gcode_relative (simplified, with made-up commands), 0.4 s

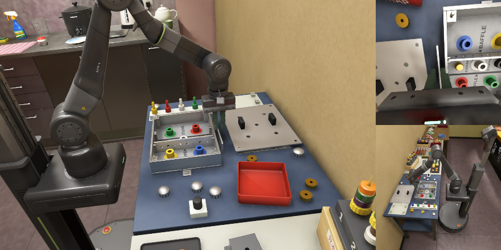R 555 48 72, 0 0 -100, -100 -2 0, 13. Base. Camera 438 -750 608, 0 84 -54, 99 -7 -10

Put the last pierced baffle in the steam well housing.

G91 G1 X0.0 Y0.5 Z-15.0
